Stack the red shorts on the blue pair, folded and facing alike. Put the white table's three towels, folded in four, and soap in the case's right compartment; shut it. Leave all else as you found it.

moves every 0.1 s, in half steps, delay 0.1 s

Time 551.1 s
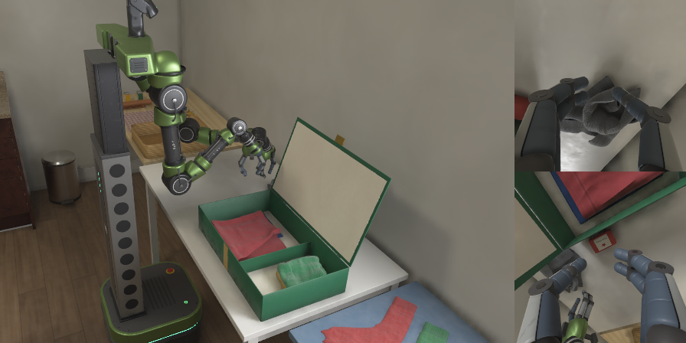C528 R504739702500600501400500490039t500472646i512527647m488527647e425732664 L524773765500600500569500572034t500526645i512475646m488475646e425715756

hold
hold
L497498501
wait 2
R497500501 L497496501
R497508501e502508501 Le502508501
R497518501e502520501 Le502518501
R497530501e502532501 Le504530500
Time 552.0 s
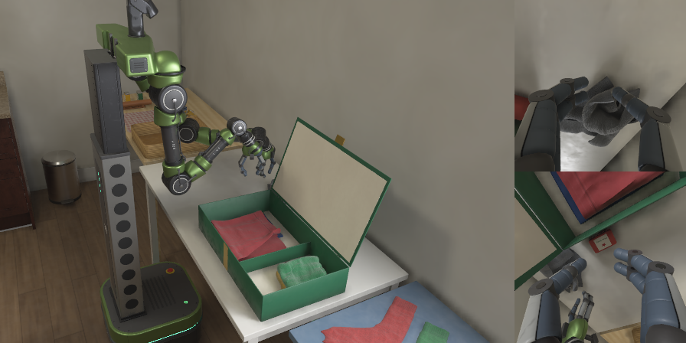C528 R504740702500600501400500490039t500472646i512527647m488527647e425733664 L524773765500600500569500572034t500526645i512475646m488475646e425715756

R498536499e504540502 Le504536500
R498538499e504542502 Le504538500
R498534499e504538502 Le504536500
R497528501e502530501 L498498499e504528500
Re502520501 Le504516500
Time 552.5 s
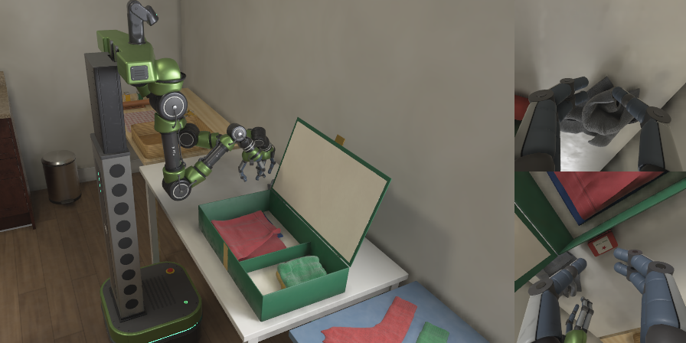C528 R504747702500600501400500490039t500472646i512527647m488527647e425740664 L524773765500600500569500572034t500526645i512475646m488475646e425722756

hold
hold
hold
L499500497500492500500t500501500i500499500m500498500
L502502492500484500500
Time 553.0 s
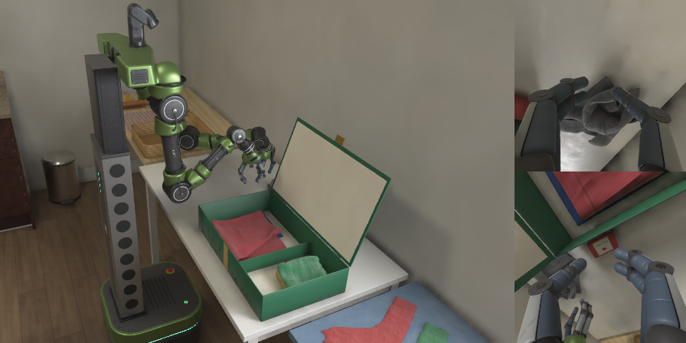C528 R504749702500600501400500490039t500472646i512527647m488527647e425742664 L524773765500600500569500572034t500526645i512475646m488475646e425725756

L505502489500478500500
L506504487500474500500t500501500i500499500
L508506486500470500500
L508510486500466500500
L507514485500462500500
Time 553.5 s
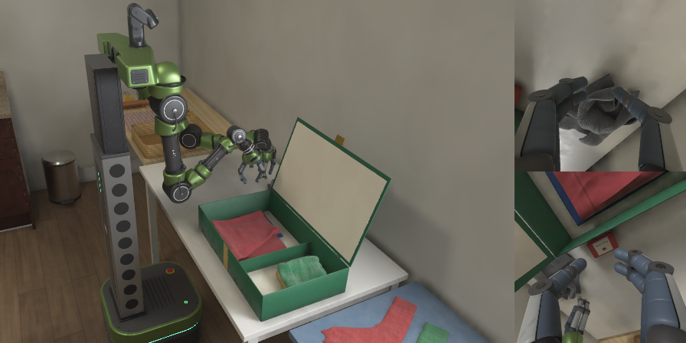C528 R504749702500600501400500490039t500472646i512527647m488527647e425742664 L525774763500600500556500583037t500528645i512474646m488473647e428722755

L508518488500458500500
L505522489500458500500
L506522492500458500500
L505524494500462500500
L504526495500468500500
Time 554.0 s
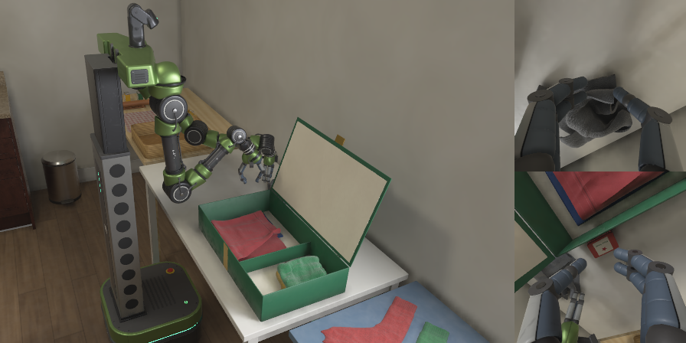C528 R504749702500600501400500490039t500472646i512527647m488527647e425742664 L527778760500600500530500595037t500528645i512474646m488473647e435716752

L502530496500480500500
L501532498500490500500
L500534500
L500532500
hold
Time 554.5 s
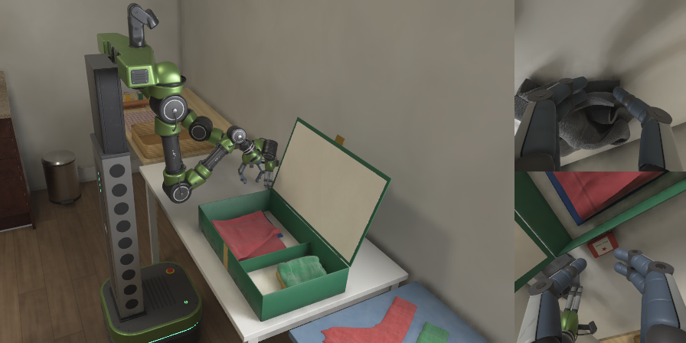C528 R504749702500600501400500490039t500472646i512527647m488527647e425742664 L528785760500600500518500598037t500528645i512474646m488473647e441709751

L497510501
L497502501
hold
hold
hold
L497500501
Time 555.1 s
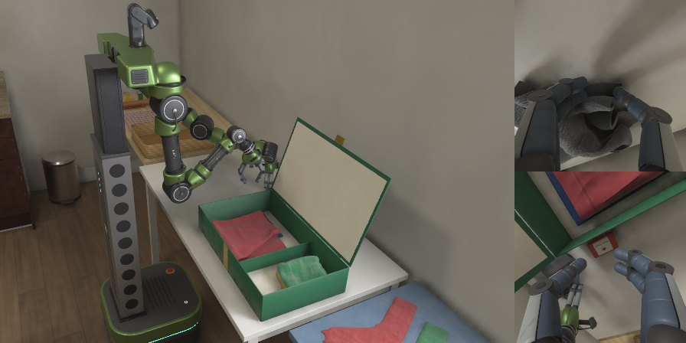C528 R504749702500600501400500490039t500472646i512527647m488527647e425742664 L528787760500600500518500598037t500528645i512474646m488473647e442708751

L497502501
L497506501
L497506501
L497508501
L496508500
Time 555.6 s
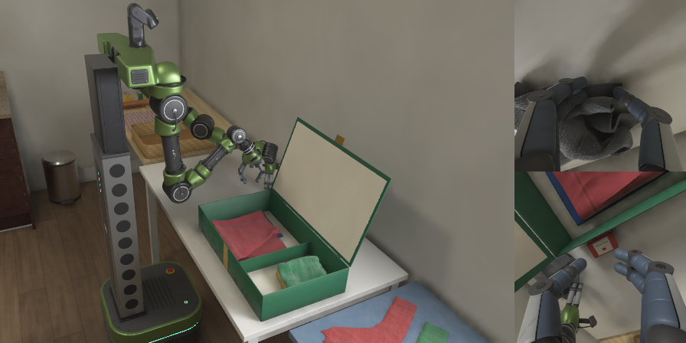C528 R504749702500600501400500490039t500472646i512527647m488527647e425742664 L529789760500600500518500598037t500528645i512474646m488473646e443707751

R497500501 L496508500
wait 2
Lm500500501
hold
Lt500500501
Lt500498501i500503500m500502501
Lt500496500i500505500m500504500
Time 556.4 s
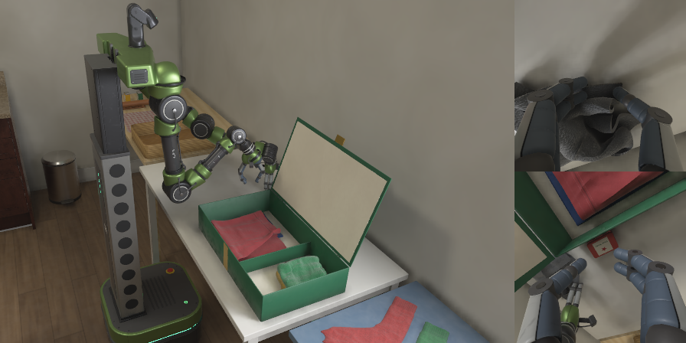C528 R504749702500600501400500490039t500472646i512527647m488527647e425742664 L529789760500600500518500598037t500528645i512474646m488474646e444706751

L496506500t500495500
Lt500495500i500505500m500505500
Lt500495500i500505500
L493504501t500495500i500505500m500504500
Lt500495500i500505500m500504500
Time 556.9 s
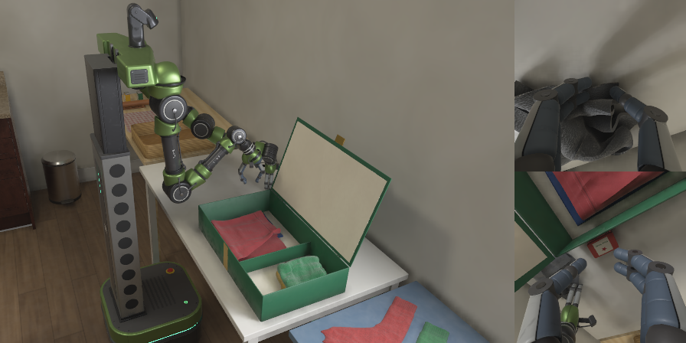C528 R504749702500600501400500490039t500472646i512527647m488527647e425742664 L529789760500600500518500598027t500523646i512480646m488477646e444706751

Lt500495500i500505500
L494506499t500495500i500505500m500504500
Lt500495500i500505500
Lt500495500i500505500m500503501
Lt500495500i500505500m500503501
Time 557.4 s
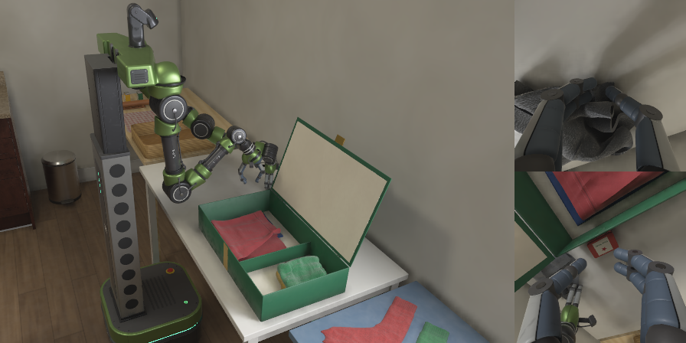C528 R504749702500600501400500490039t500472646i512527647m488527647e425742664 L529789760500600500518500598015t500516645i512487647m488481646e444706751

Lt500495500i500505500m500504501
Lt500495500i500505500m500504500
Lt500495500i500505500m500505500
Lt500495500i500505500m500505500
Lt500495500i500505500
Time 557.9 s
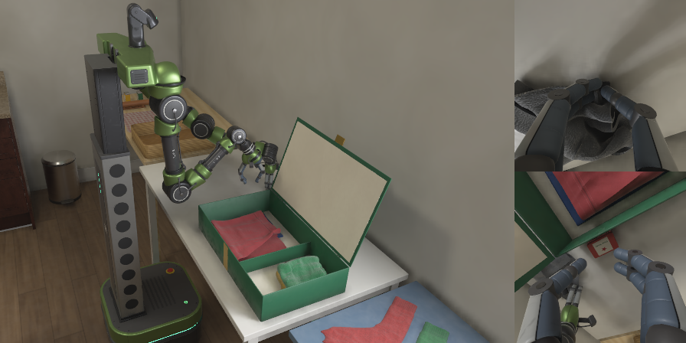C528 R504749702500600501400500490039t500472646i512527647m488527647e425742664 L529789760500600500518500598002t500509645i512494647m488486646e444706751

Lt500495500i500505500m500504500
L493506501t500500499m500505500
Lt500501500
Lt500499500m500501500
Lt500488495i500510495m500507497
L494506504t500477488i500518490m500515493
Lt500470480i500524485m500523488
Lt500473482
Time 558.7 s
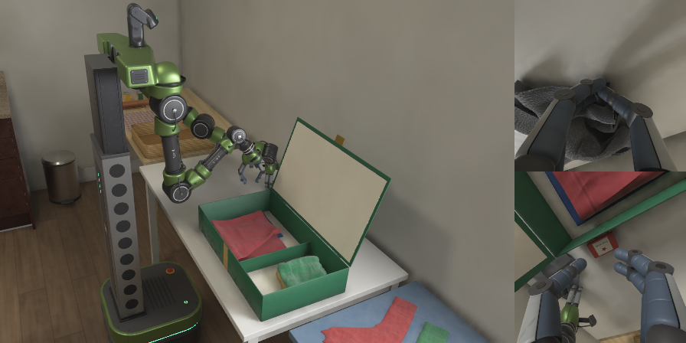C528 R504749702500600501400500490039t500472646i512527647m488527647e425742664 L529789759500600500518500598000t500505645i512499647m488489646e444706751

hold
hold
hold
L495506502
hold
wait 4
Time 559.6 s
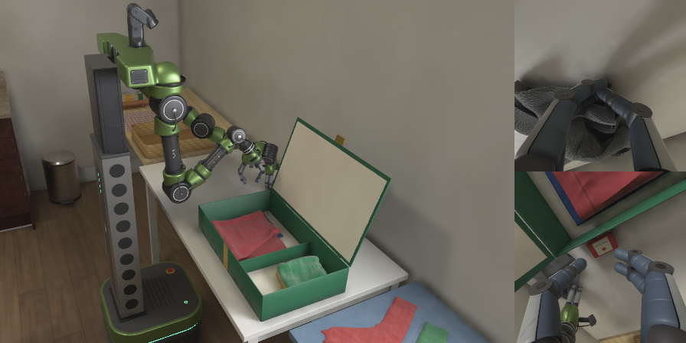C528 R504749702500600501400500490039t500472646i512527647m488527647e425742664 L529789760500600500518500598000t500503644i512501646m488490645e444706751

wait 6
L492496503
L490486507
L488478508500502500500
L488468508
L485464509500504500500m500521490
L485460509
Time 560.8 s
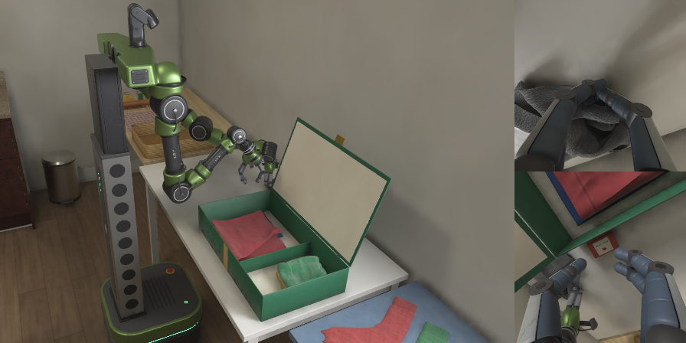C528 R504749702500600501400500490039t500472646i512527647m488527647e425742664 L528787760500600500519500598000t500503643i512502645m488490645e441710752

L484460510503506499500
L482458511503508499500
L481456513503510497500
L478456514502510496500
L475456515503510495500
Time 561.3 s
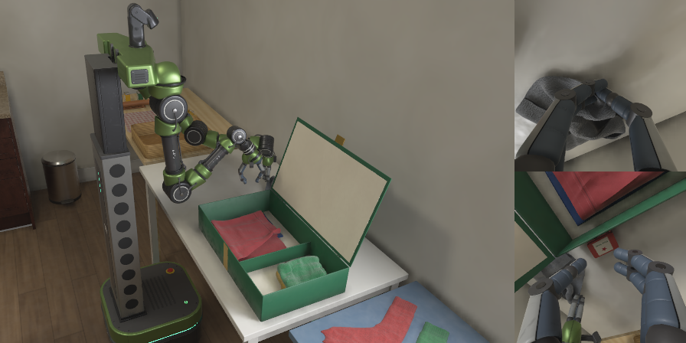C528 R504749702500600501400500490039t500472646i512527647m488527647e425742664 L525778762501600501523499597000t500503643i512502645m488490645e434717753

L474454514503510495500
L474456514503510495500
L474458514502510496500
L472462513502508496500
L472466513503508497500
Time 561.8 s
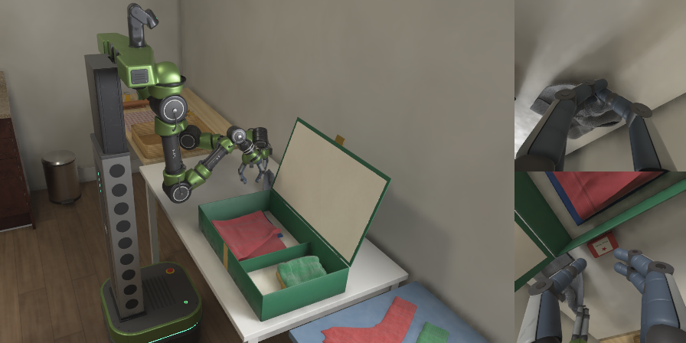C528 R504749702500600501400500490039t500472646i512527647m488527647e425742664 L520769765504600502530496595000t500503643i512502645m488490645e427723754

L472470513503508497500
L474472512503508497500
L477474511501506498500
L480476511501506498500
L483484508501504498500
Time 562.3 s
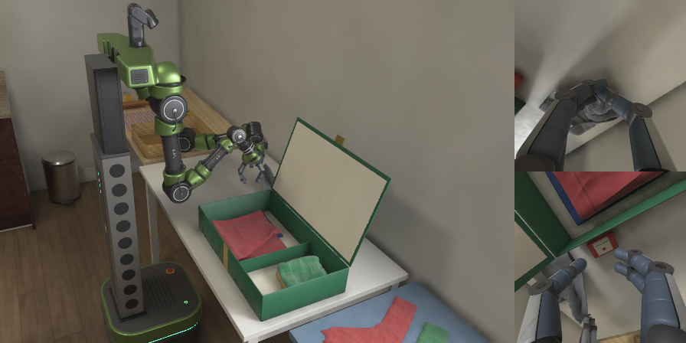C528 R504749702500600501400500490039t500472646i512527647m488527647e425742664 L515763768507600504536494593000t500503643i512502645m488490645e421727755

L489492504
hold
hold
hold
hold
R498494499 L497494501
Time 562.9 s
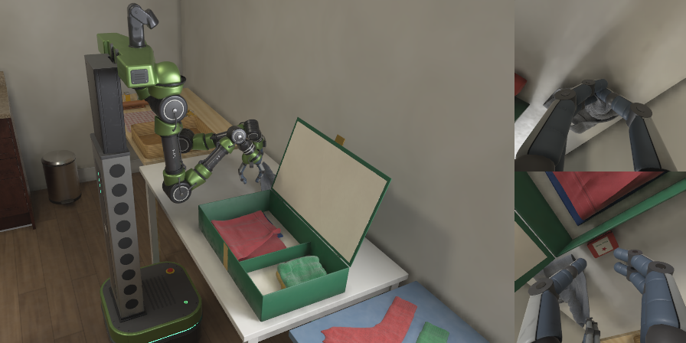C528 R504749702500600501400500490039t500472646i512527647m488527647e425742664 L514761769507600504537493593000t500503643i512502645m488490645e419728756

R498480499e502482501 L497480501e502480501
R497462501e502464501 L497462501e502462501
R497448501e500448500 L498448499e502446501
R496448500e498446499 L498446499e502444501
R496458500e500456500 L498458499e502456501
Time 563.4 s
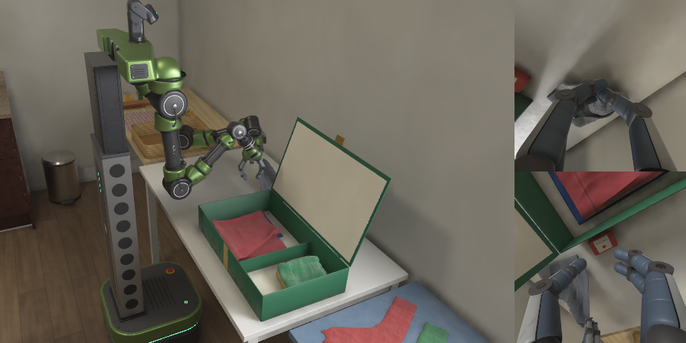C528 R504743702500600501400500490039t500472646i512527647m488527647e425738664 L514755769507600504537493593000t500503643i512502645m488490645e419724756

L497476501
L497490501
hold
hold
hold
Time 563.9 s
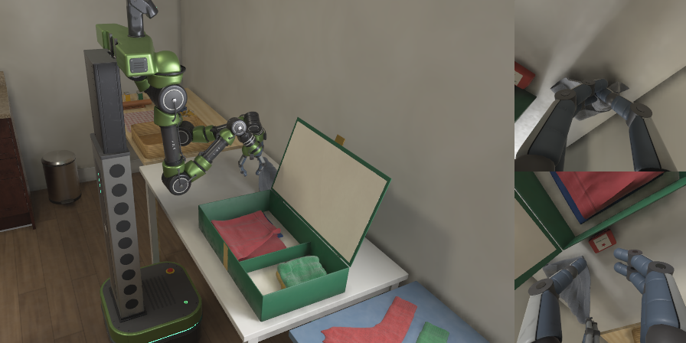C528 R504739702500600501400500490039t500472646i512527647m488527647e425733664 L514751769507600504537493593000t500503643i512502645m488490645e419719756

hold
L491486505501502498500
R498498499 L485474509501502494500
L481464513502502492500
L478462514502502492500
L475458515503502493500
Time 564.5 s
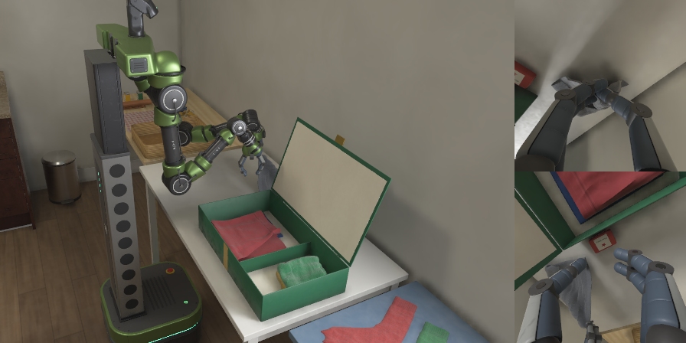C528 R504739702500600501400500490039t500472646i512527647m488527647e425733664 L512748770510599504538492592000t500503643i512502645m488490645e417720756

L475456517502504492500
L473452516502504490500
L473448516502504490500
L470444517503504488500
L468442516503504488500
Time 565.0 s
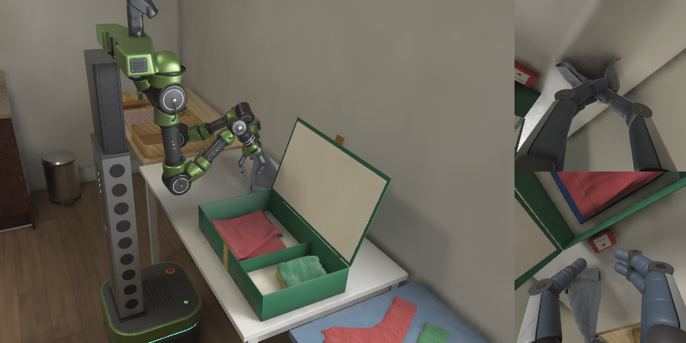C528 R504739702500600501400500490039t500472646i512527647m488527647e425733664 L508739773516598506539488591000t500503643i512502645m488490645e413722757

L466438517504504486500
L465436515504504486500
L465434515504504486500
L465432515504504486500
L465432515504504486500
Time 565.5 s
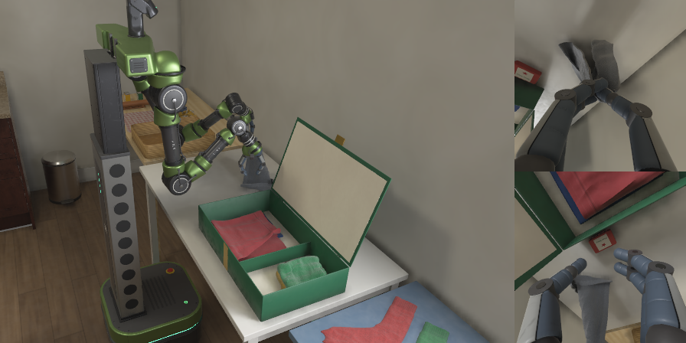C528 R504739702500600501400500490039t500472646i512527647m488527647e425733664 L501727777526596507541482590000t500503643i512502645m488490645e408724758

L464434512503504484500
L465436510503504484500
L465438508503504484500
L466440506503504484500
L469444506503504484500
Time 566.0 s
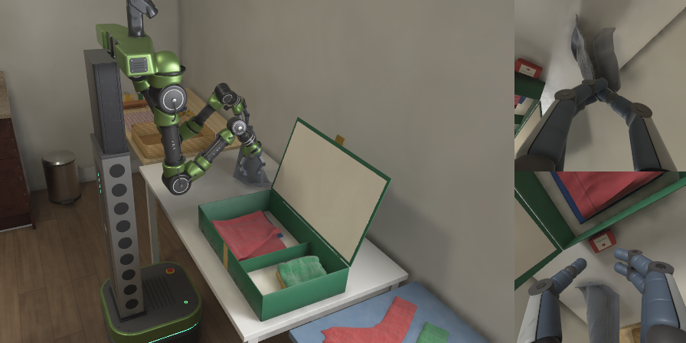C528 R504739702500600501400500490039t500472646i512527647m488527647e425733664 L495713779537593509541476588000t500503643i512502645m488490645e405726759

L470446504502504486500
L472450505502504486500
L474452504501502487500
L475456502503502488500
L478458501502502490500
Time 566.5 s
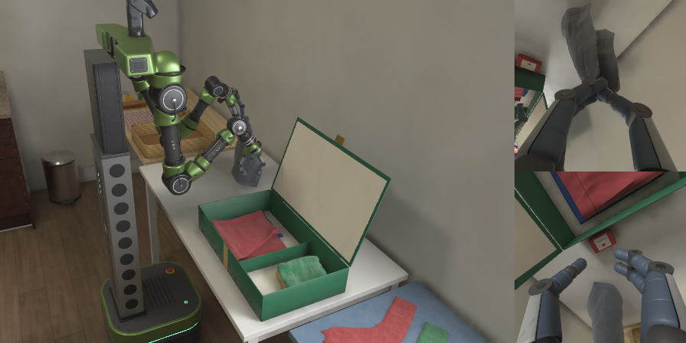C528 R504739702500600501400500490039t500472646i512527647m488527647e425733664 L489702780546588509540470586000t500503643i512502645m488490645e403726759

L478462501502502490500
L484474501
hold
hold
hold
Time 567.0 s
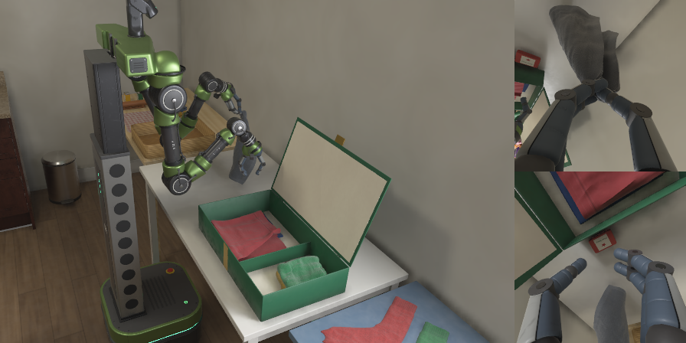C528 R504739702500600501400500490039t500472646i512527647m488527647e425733664 L486696780552585510539466586000t500503643i512502645m488490645e404726759

L498498499
hold
hold
hold
L491494511
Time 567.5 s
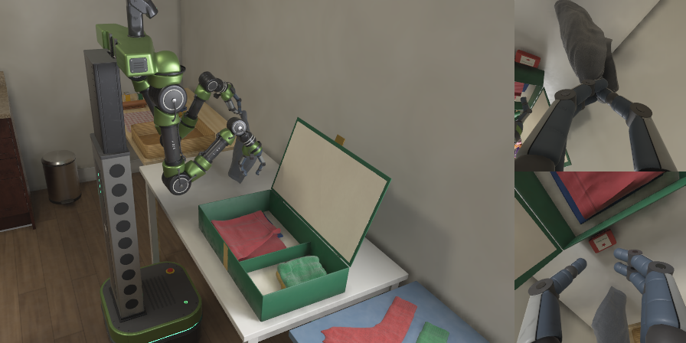C528 R504739702500600501400500490039t500472646i512527647m488527647e425733664 L486695780552585510539466586000t500503643i512502645m488490645e404726759

L483490523501500498500
L479488532
L477490536
L477490536502498501500
L476490537
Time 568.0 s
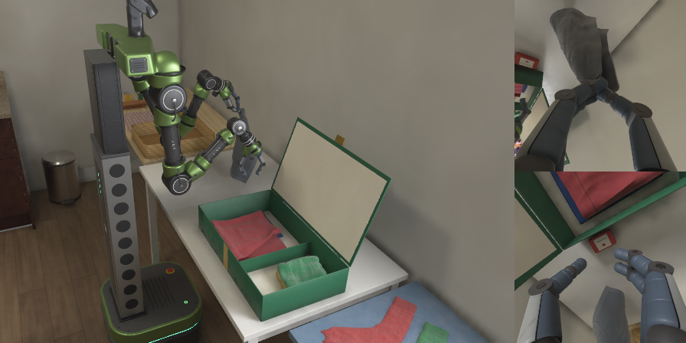C528 R504739702500600501400500490039t500472646i512527647m488527647e425733664 L484694785552585510539466585000t500503643i512502645m488490645e403727761

L477490536502498501500
L476492537
L476494537503498499500
L475494539
L475494541503496499500
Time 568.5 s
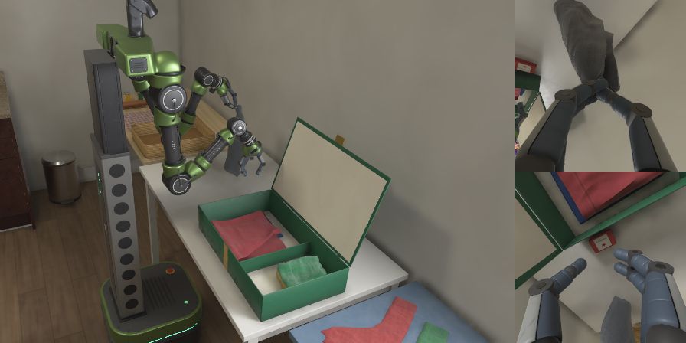C528 R504739702500600501400500490039t500472646i512527647m488527647e425733664 L479693793552585512538465586000t500503643i512502645m488490645e402727764

L475496541
L475496544
L475496544502498501500
L475496546502498501500
L474498547
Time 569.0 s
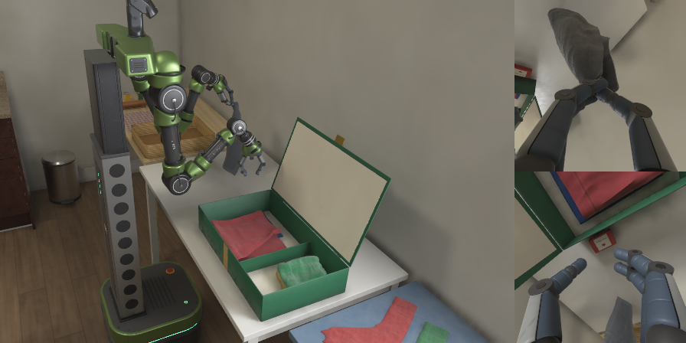C528 R504739702500600501400500490039t500472646i512527647m488527647e425733664 L475692802552585513537464586000t500503643i512502645m488490645e401727768

L472500551504498502500
L470500556505498503500
L467502562506500505500
L466506564508500506500
L466510564508500506500
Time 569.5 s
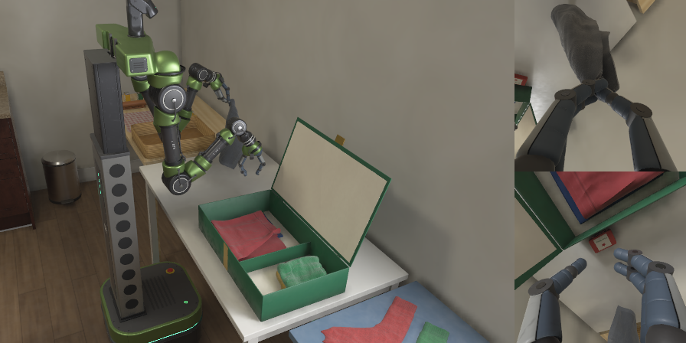C528 R504739702500600501400500490039t500472646i512527647m488527647e425733664 L469692813550585516536462585000t500503643i512502645m488490645e398727772

L468512560508500506500
L473512549508500506500
L480514535506500505500
L491520516504500506500
L500526500497500505500
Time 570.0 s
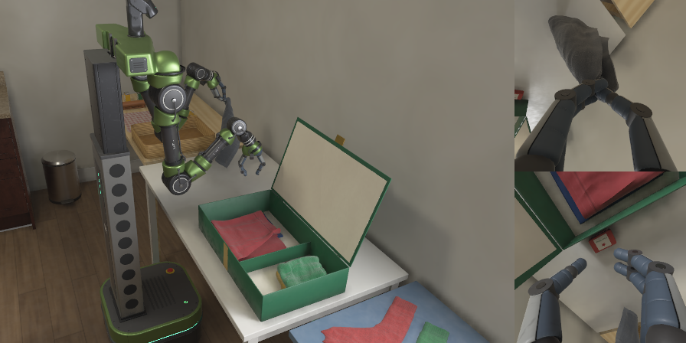C528 R504739702500600501400500490039t500472646i512527647m488527647e425733664 L463695825546586520539460583000t500503643i512502645m488490645e394728775

L511534485495500506500
L519542473492498507500
L525550465490498507500
L531558457490498507500
L532562453490500507500
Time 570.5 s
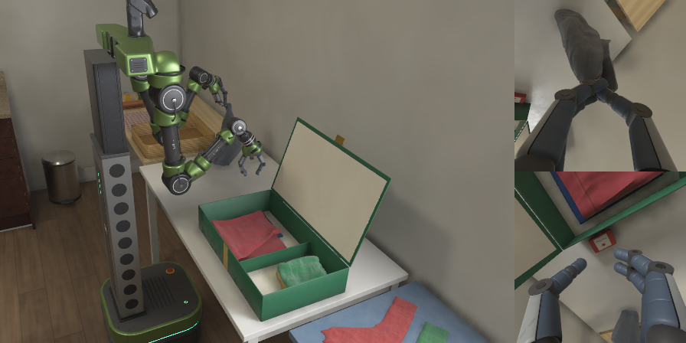C528 R504739702500600501400500490039t500472646i512527647m488527647e425733664 L466702822542589518540465585000t500503643i512502645m488490645e392729772

L536564450490500507500
L536564450490500507500
L535562452490498507500
L534558454492498507500
L533556456494498508500
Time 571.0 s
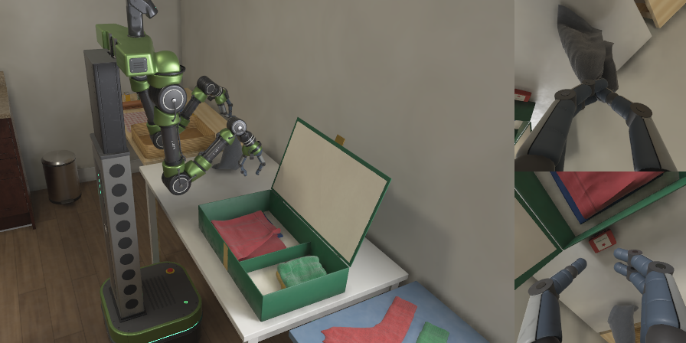C528 R504739702500600501400500490039t500472646i512527647m488527647e425733664 L473716812537592512541473587000t500503643i512502645m488490645e389730767

L533552458496496509500
L533552458497496507500
L533550458497496507500
L533552458497496507500
L533550458496496509500
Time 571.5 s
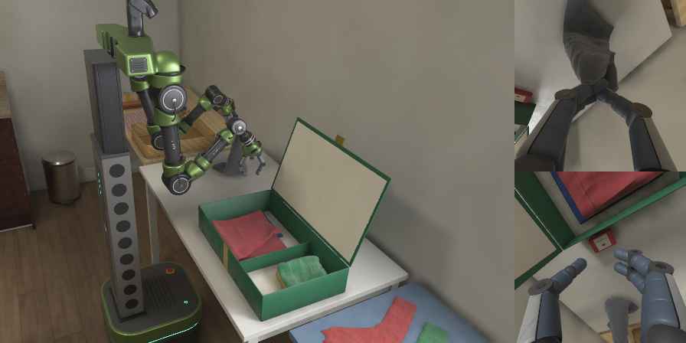C528 R504739702500600501400500490039t500472646i512527647m488527647e425733664 L480727804531595509540478589000t500503643i512502645m488490645e389730764

L534550459496496509500
L534550459496496509500
L534550459497498507500
L534548459497498507500
L534546459497496507500
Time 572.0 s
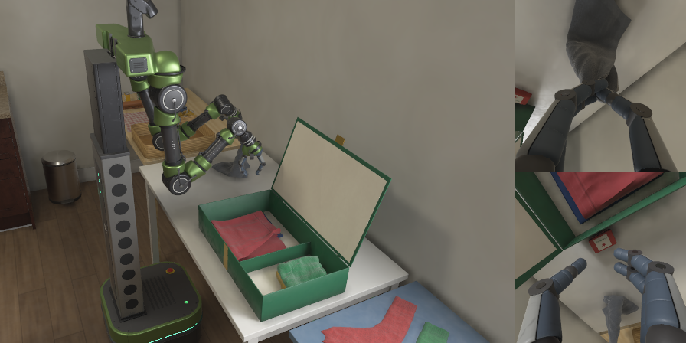C528 R504739702500600501400500490039t500472646i512527647m488527647e425733664 L488738795525597508539483590000t500503643i512502645m488490645e393730763

L532546460497496507500
L531546461497496507500
L531544461497498507500
L532544464497496507500
L530542463497498507500
